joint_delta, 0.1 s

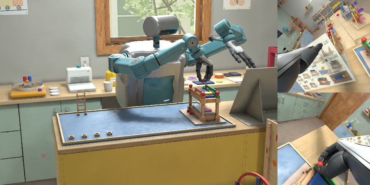R joints 106 2 -61 75 94 -88 -14, 497 87 180, -4 -8 -100, 2 100 -8, 11, tips 15 33 123, 24 60 125, 6 57 125. L joints 139 44 -97 100 83 -89 68, 579 224 240, 0 0 -100, -97 -23 0, 30, tips 55 -104 75, 27 -143 97, 4 -153 102. Torso joints 175. Base. Camera 2159 -974 591, -89 38 -24, 39 92 -1

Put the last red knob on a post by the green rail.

R495494498487492509489489t500509498i498494498m500497499 L500500500500500500500499t500500500i500500501m500500499 B500500500
